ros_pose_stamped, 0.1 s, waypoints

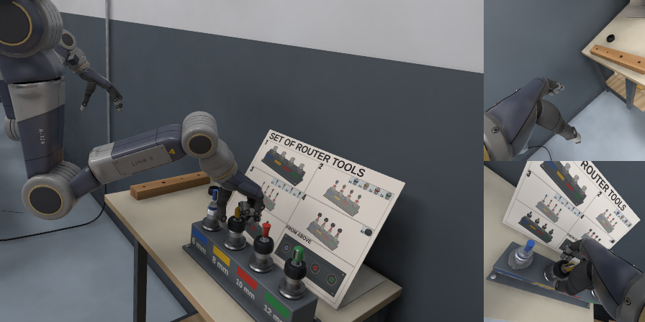R 436 -384 132, -1 0 -100, 99 -12 -1, 47, tips 15 16 124, 23 78 126, 6 78 125, -10 40 65, -21 39 60. L 383 339 219, 0 0 -100, -98 19 0, 96, tips 15 12 123, 21 -106 124, 4 -106 125, -13 -107 122, -28 -104 102. Base. Camera -28 -929 529, 61 72 -34, 78 -61 11
right_pose: {position: {x: 0.4362, y: -0.3840, z: 0.1315}, orientation: {x: -0.749, y: -0.663, z: 0.007, w: 0.004}}
right_gripper: {position: 0.0472}
right_thumb: {thumb_x: 0.0148, thumb_y: 0.0156, thumb_z: 0.1244}
right_index: {index_x: 0.0234, index_y: 0.0777, index_z: 0.1256}
right_middle: {middle_x: 0.0064, middle_y: 0.0777, middle_z: 0.1255}
right_ring: {ring_x: -0.0098, ring_y: 0.0395, ring_z: 0.0652}
right_little: {little_x: -0.0213, little_y: 0.0391, little_z: 0.0596}
left_pose: {position: {x: 0.3832, y: 0.3394, z: 0.2190}, orientation: {x: 0.636, y: -0.772, z: 0.001, w: 0.001}}
left_gripper: {position: 0.0960}
left_thumb: {thumb_x: 0.0150, thumb_y: 0.0120, thumb_z: 0.1231}
left_index: {index_x: 0.0211, index_y: -0.1057, index_z: 0.1242}
left_middle: {middle_x: 0.0040, middle_y: -0.1062, middle_z: 0.1253}
left_ring: {ring_x: -0.0125, ring_y: -0.1069, ring_z: 0.1215}
left_little: {little_x: -0.0281, little_y: -0.1044, little_z: 0.1022}
base: {forward: 0.0000, left: 0.0000, turn_left: 0.000}

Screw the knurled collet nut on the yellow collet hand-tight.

right_pose: {position: {x: 0.4369, y: -0.3850, z: 0.1315}, orientation: {x: -0.575, y: -0.818, z: 0.004, w: 0.003}}
right_gripper: {position: 0.0480}
right_thumb: {thumb_x: 0.0149, thumb_y: 0.0157, thumb_z: 0.1244}
right_index: {index_x: 0.0244, index_y: 0.0786, index_z: 0.1256}
right_middle: {middle_x: 0.0064, middle_y: 0.0775, middle_z: 0.1255}
right_ring: {ring_x: -0.0098, ring_y: 0.0395, ring_z: 0.0657}
right_little: {little_x: -0.0210, little_y: 0.0391, little_z: 0.0590}
left_pose: {position: {x: 0.3833, y: 0.3394, z: 0.2190}, orientation: {x: 0.636, y: -0.772, z: 0.001, w: 0.001}}
base: {forward: 0.0001, left: 0.0000, turn_left: 0.000}
